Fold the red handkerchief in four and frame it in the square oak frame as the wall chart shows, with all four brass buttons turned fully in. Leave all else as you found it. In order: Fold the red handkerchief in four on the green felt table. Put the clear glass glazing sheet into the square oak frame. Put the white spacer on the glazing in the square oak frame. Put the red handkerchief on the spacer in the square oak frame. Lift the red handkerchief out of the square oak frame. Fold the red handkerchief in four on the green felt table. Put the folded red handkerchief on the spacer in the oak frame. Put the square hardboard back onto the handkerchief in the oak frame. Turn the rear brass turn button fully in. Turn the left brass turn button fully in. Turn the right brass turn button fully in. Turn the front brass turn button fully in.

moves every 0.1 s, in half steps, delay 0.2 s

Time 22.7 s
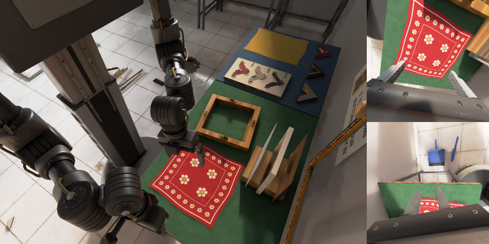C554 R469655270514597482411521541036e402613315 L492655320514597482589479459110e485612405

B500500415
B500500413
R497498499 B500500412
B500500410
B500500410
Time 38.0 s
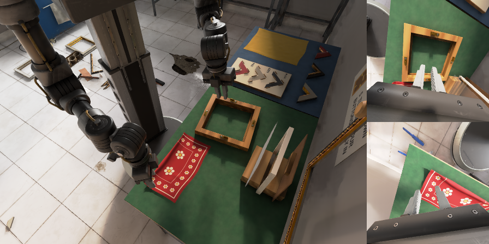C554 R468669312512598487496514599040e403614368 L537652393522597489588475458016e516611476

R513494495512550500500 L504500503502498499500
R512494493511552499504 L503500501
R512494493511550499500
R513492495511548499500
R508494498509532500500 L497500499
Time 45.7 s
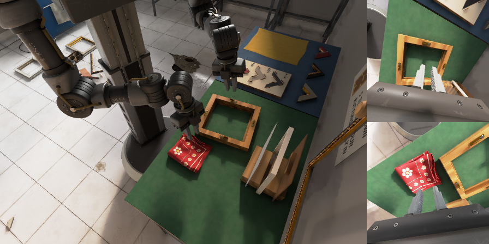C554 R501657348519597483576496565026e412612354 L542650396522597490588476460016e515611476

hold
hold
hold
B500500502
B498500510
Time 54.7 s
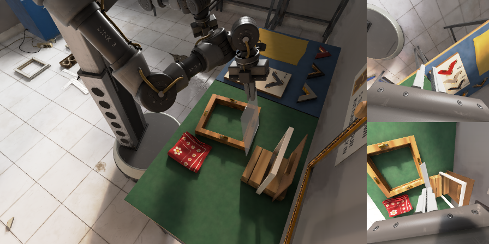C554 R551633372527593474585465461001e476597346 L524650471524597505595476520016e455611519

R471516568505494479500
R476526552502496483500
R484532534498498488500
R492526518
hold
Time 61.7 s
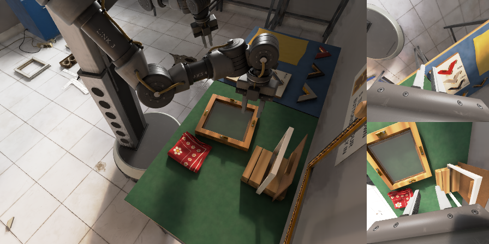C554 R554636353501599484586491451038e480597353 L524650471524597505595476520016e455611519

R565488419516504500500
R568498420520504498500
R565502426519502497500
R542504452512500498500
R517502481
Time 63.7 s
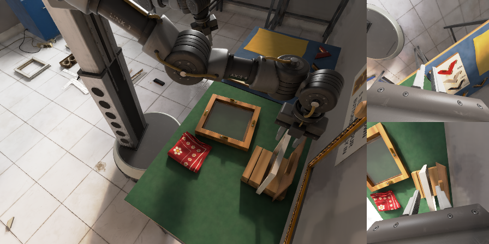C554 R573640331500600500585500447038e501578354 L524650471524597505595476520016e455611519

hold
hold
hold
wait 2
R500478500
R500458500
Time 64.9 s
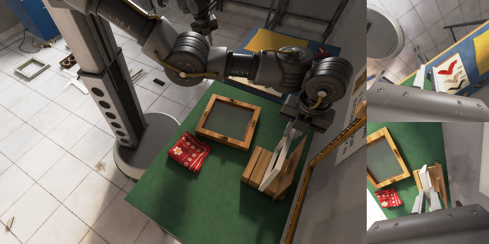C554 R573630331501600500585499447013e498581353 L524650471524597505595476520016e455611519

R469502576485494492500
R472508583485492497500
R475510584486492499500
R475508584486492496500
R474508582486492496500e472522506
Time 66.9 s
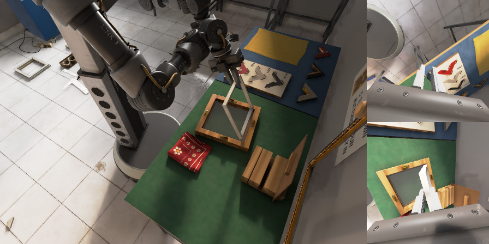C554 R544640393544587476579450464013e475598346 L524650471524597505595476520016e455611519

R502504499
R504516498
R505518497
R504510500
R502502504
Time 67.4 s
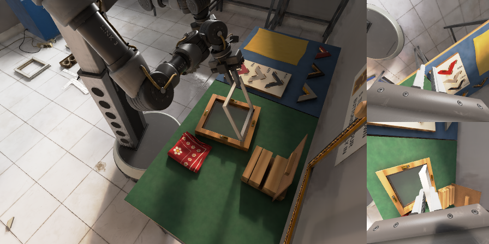C554 R545642392543587476579450464013e474599347 L524650471524597505595476520016e455611519

R501502506
R501504502502498499500
R497508495504496498500
R496512489505496497500
R499512489
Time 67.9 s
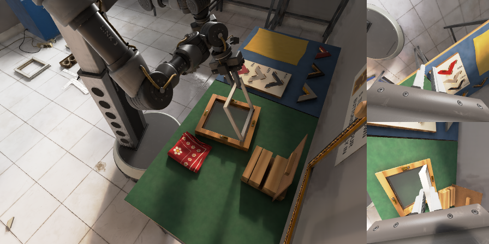C554 R545643393544587477579450465013e472600348 L524650471524597505595476520016e455611519

R501512493
R503510496502500499500
R503510496
hold
hold
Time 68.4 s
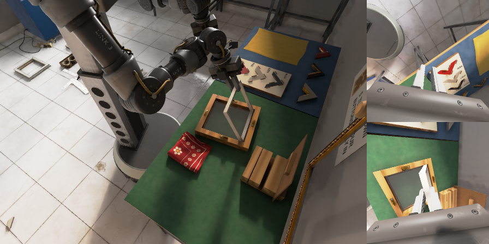C554 R545646391545587480579451464013e467603348 L524650471523597505595476520016e455611519

hold
R500500500500500500531
hold
hold
hold
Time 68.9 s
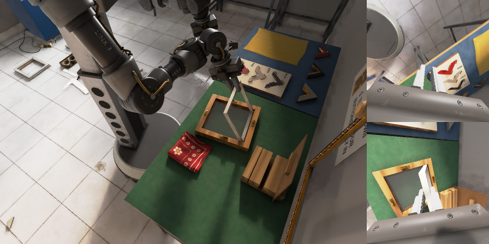C554 R545646391545587480579450464030e467603348 L524650471524597505595476520016e455611519

hold
hold
R491508505
R476524511500500504500
R463540516503500510500
R459548518505500513500
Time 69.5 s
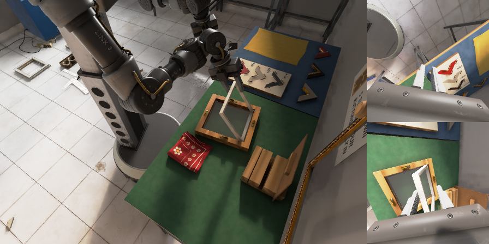C554 R543648392545587480580451464044e467603349 L524650471524597505595476520016e455611519

R464550517507500512500
R469552515507500512500
R473552513507500512500
R478550510505500513500
R481548508505500513500
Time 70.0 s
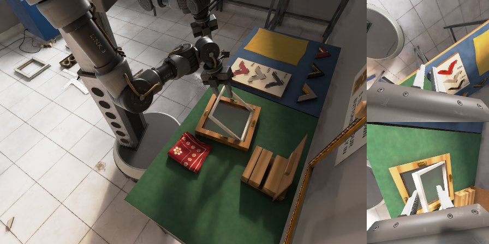C554 R535661396534593485584462462044e456609358 L524650471524597505595476520016e455611519

R485548506506500511500
R487546505505500509500
R490540503505500509500
R495532503504500507500
R495524503
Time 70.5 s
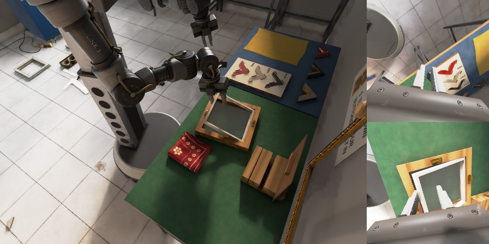C554 R531673397525596489588473461044e450612368 L524650471524597505595476520016e455611519

R496514502
R495504503
R493500504
R492498502
R492482502
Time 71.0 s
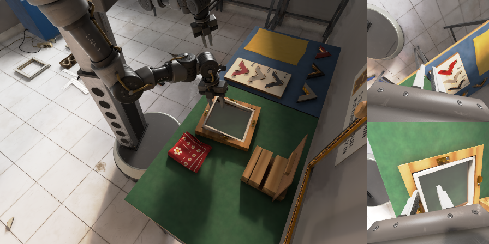C554 R530676398524597490588474460044e449612370 L524650471524597505595476520016e455611519

R493450504
R495442503
R496466502
hold
R500500500
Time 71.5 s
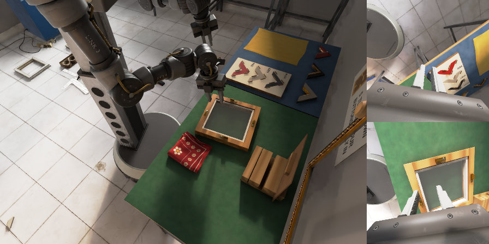C554 R528668399524597490588474460044e450612365 L524650471524597505595476520016e455611519

hold
hold
hold
R483494461499480503500
R468486420499460507500
R455484392500448509500
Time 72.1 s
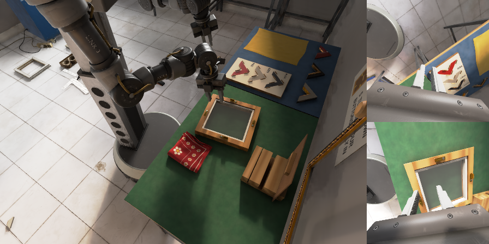C554 R527667397524597491590475464044e448612364 L524650471523597505595476520016e455611519

R456484394500448509500
R454488400499448507500
R457488405498448508500
R450494409493448508500
R446498413490446507500
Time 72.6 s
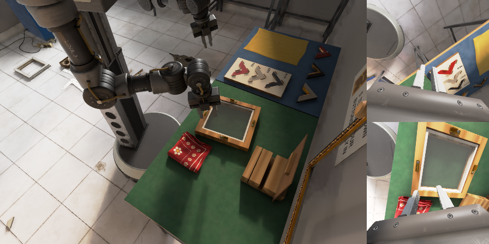C554 R516663370518598501598482508044e428614371 L524650471524597505595476520016e455611519

R436504416489442508500
R435506422488440507500
R432508425485440506500
R435508431485442506503
R437508430483442507500
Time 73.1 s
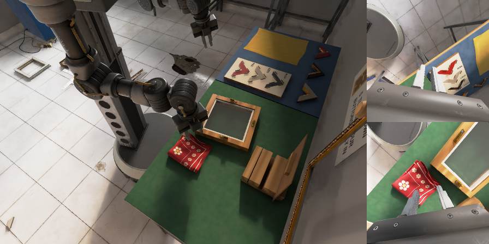C554 R500664350513599499582490556044e421614378 L524650471524597505595476520016e455611519

R439510433485446506500
R460506456491464505500
hold
R500498500498498501500
R501500502
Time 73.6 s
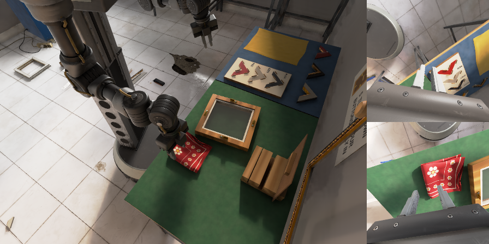C554 R489666337510599494556499583047e417613380 L524649471524597505595476520016e455611519

hold
hold
hold
hold
hold
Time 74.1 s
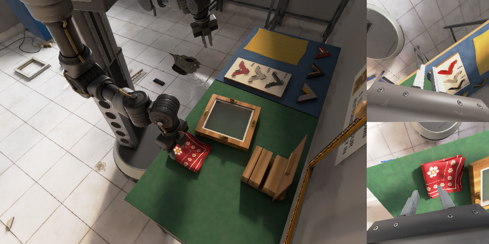C554 R489666337510599493556500583047e416613379 L524650471524597505595476520016e455611519

R510532493511500503500
R516560487523502505500
R517564493523502505500
R510548497516500505500
R504538498
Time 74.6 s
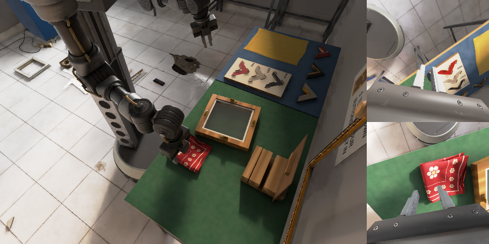C554 R491675336507600505557492582047e428614381 L524650471524597505595476520016e455611519

R501534497503500501500
R499532498
R502528499500500500490
R503516505
R507506508500500500483
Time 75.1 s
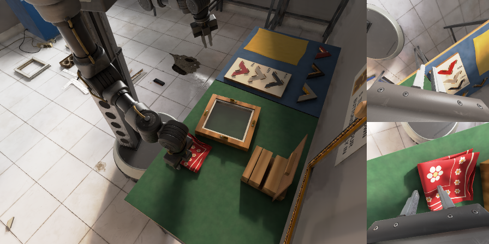C554 R492684335506599508557490582045e430614377 L524650471524597505595476520016e455611519

R509504513502500499500
R509504513502500499490
R509504513
R507502512502500499491
R506502511
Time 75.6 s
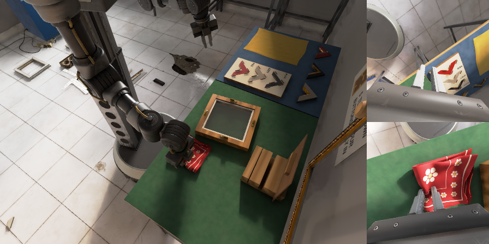C554 R493684337506600508557490581019e429614377 L524650471524597505595476520016e455611519

R506504511500500500495
R506504511500500500495
R506504511
hold
R503504505
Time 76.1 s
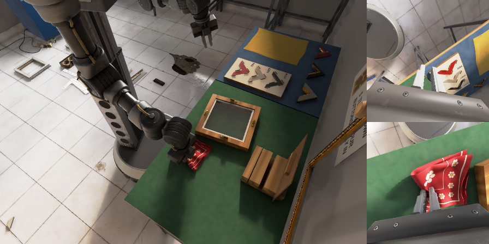C554 R494684339506599508557490581008e429614378 L524650471524597505595476520016e455611519

hold
hold
hold
R506476506493500499500
R509448513486500499500
R513430516481500499500
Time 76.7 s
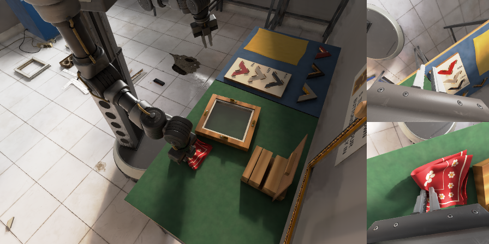C554 R495683340506600507557491581008e428614377 L524650471524597505595476520016e455611519

R515426519483500498500
R522420520484500495500e481500465
R529418523485502494500
R534416525485502494500
R536414528485502494500
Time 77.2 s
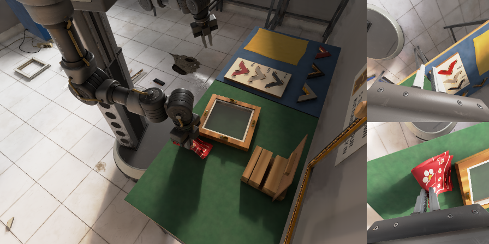C554 R500663345509599492557502582008e421614369 L524650471524597505595476520016e455611519

R540418531487500493500
R541428534490500494500
R547446540491498496500
R552462549492496498500
R558478557495494498500
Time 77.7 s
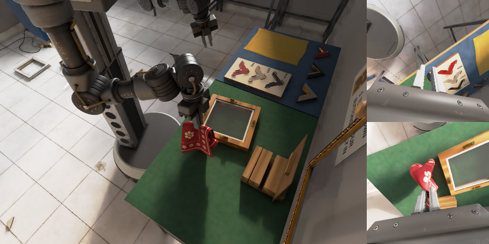C554 R509646352514597481558507581008e426614361 L524650471524597505595476520016e455611519

R560492565497492499500
R561500567497490499500
R561502567497492499500
R562504569497492499500
R561504569499492498500
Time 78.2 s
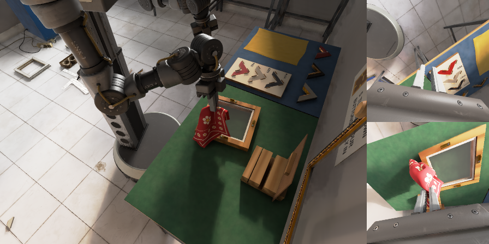C554 R525642369516596477553511584008e446612360 L524650471524597505595476520016e455611519

R561504569499490498500
R562502569498490501500
R562502569498492501500
R557502562499492498500
R536502542499494498500
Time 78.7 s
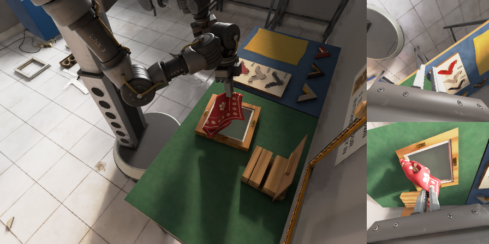C554 R541643387518595476546513588008e465607365 L524650471524597505595476520016e455611519

hold
hold
hold
hold
hold
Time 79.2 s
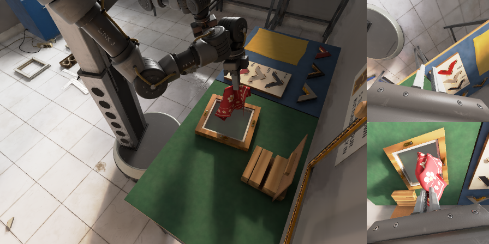C554 R545643392519595476544514589008e470604367 L524650471524597505595476520016e455611519

hold
R501526502503500505500
R501552502503500510500
R499566498502500512500
R498562492502500512500
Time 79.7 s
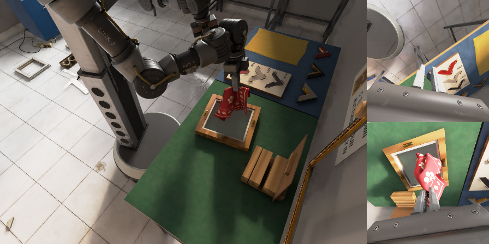C554 R546649392516596477544514589008e470604368 L524650471524597505595476520016e455611519

R492558481501502511500
R486552471499502510500
R482548462499500510500
R482546462499500510500
R482546462499502510500
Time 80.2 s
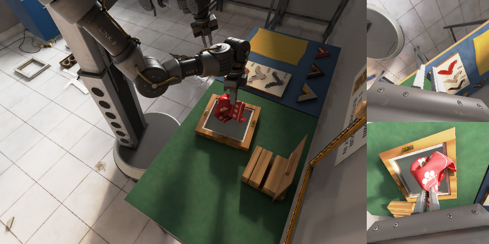C554 R543663387506597477543518588008e471604367 L524650471524597505595476520016e455611519

R483544464498502508500
R483544461498500508500
R482544462498500508500
R484542463499500510500
R485538467498500508500
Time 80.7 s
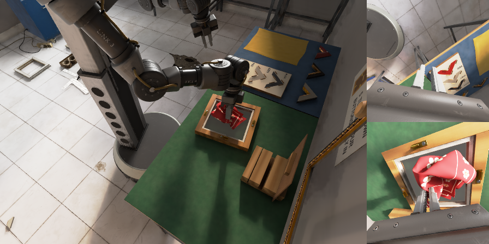C554 R539675377498597475542524588008e470604364 L524650471524597505595476520016e455611519

R491524480500500504500
hold
R499500498500500500500
hold
hold
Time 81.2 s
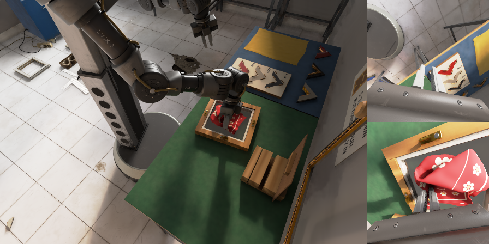C554 R537680373494597475541526588008e471603363 L524650471524597505595476520016e455611519

R496498493
R493496483
R489496476
R490494478
R493496488
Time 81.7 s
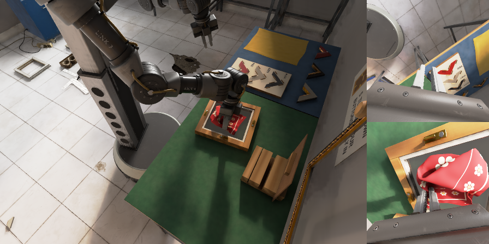C554 R536680371494596474541526587008e470604361 L524650471524597505595476520016e455611519

hold
hold
hold
R500498500500500500503
R499496498500500500510
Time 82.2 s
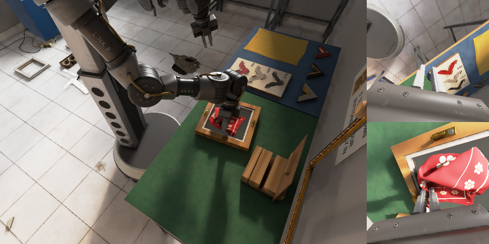C554 R535679368494596474541526587008e468605360 L524650471524597505595476520016e455611519

hold
R500494500
R500474500
R501452502500498500500
R500442504499492498500
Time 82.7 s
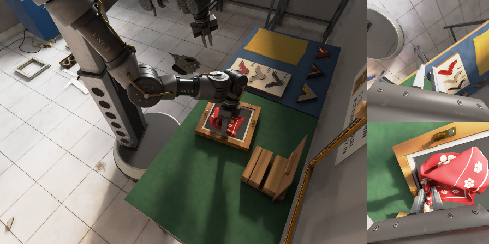C554 R535677368494596474541526588018e467605360 L524650471524597505595476520016e455611519

R499446507495482496505
R500450513493468492500
R502454517493458490509
R503456521492452489500
R501458522490450490503e489502483
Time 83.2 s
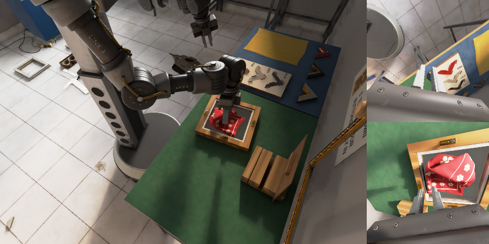C554 R535663371505596471524527593027e462607358 L524650471524597505595476520016e455611519

R502460524490450490500e490500482
R503462521493454490500
R500476513494470494500
R501492506
hold
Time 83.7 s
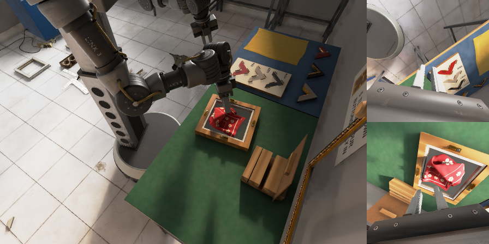C554 R535654376525592470490534594030e459607353 L524650471524597505595476520016e455611519

hold
R500500500
R506508503505506502500
R516522509514518504500
R526532513520526507500
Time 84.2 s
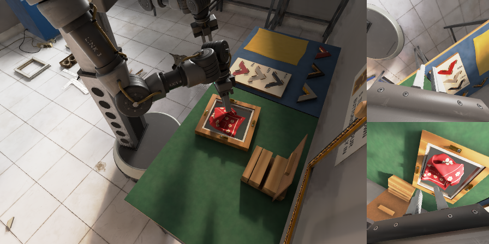C554 R536654376524592470490533594030e460607353 L524650471524597505595476520016e455611519

R531536515523528508500
R531536515523528508500
R530536513522528506500
R530536513522528506500
R531536515522528506500
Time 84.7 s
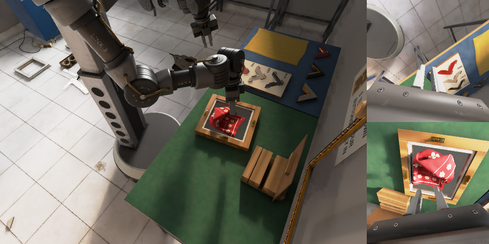C554 R543663380512598484512515598030e467606362 L524650471524597505595476520016e455611519

R532534517522528506500
R529536516522528506500
R526532515519524506500
R520530512515518503500
R515530506510514501500
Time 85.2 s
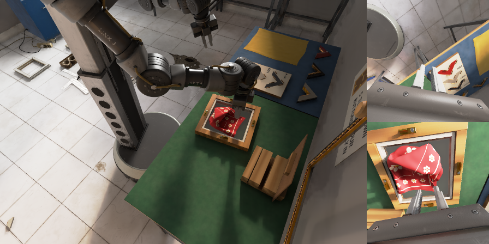C554 R551673384503600500535499594030e476601368 L524650471524597505595476520016e455611519

R508532502505508502500
R504532503
R501530502
R499524498502500499494
R497512495
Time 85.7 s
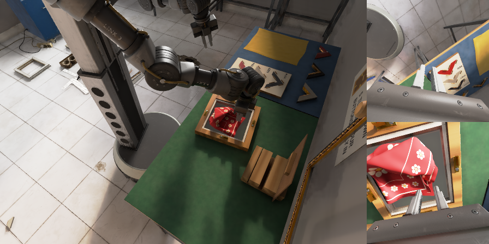C554 R553681385502600505541495591030e482597369 L524650471524597505595476520016e455611519

R498502492504500498488
R495502491
R498502492504500498493
R496502493505500497500
R496502493507500496497
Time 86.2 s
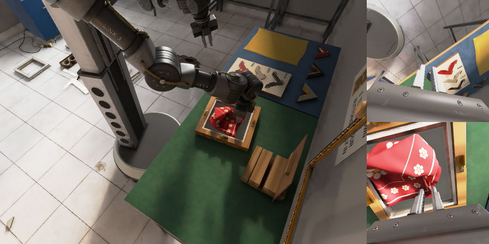C554 R553682383503600507541492591011e481598368 L524650471524597505595476520016e455611519

R494502494508500498500
R496502493508500498495
R496502493
R497502495
hold
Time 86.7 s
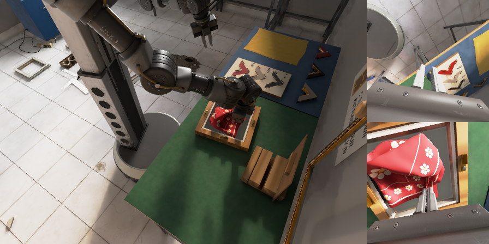C554 R552682382506599513540486590002e479599367 L524650471524597505595476520016e455611519

hold
R500480491485488494500 L511504466499508498500
R500456487474476489500 L525508434496516497503
R499444485470468487500 L533510414496520497500
R497448479476466490500 L531510415496522497505
